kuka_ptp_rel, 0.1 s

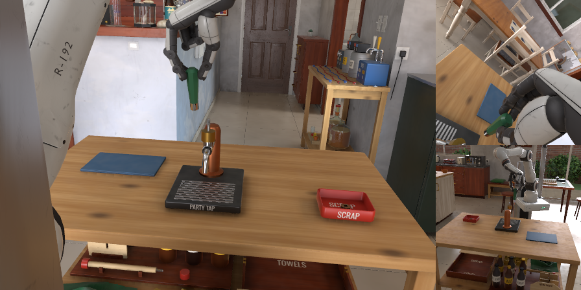R joints 46 25 68 6 107 -145, 573 -329 312, 20 -8 -98, 51 86 3, 20, tips 21 45 176, 34 87 178, 9 86 177, -14 61 80, -31 60 72. Torso joints 454. Camera -264 -118 443, 89 -30 -34, -31 -95 3

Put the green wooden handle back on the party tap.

PTP_REL {A1 0.38, A2 3.64, A3 -6.30, A4 -6.07, A5 8.47, A6 -3.58}
GRIP(5.3)
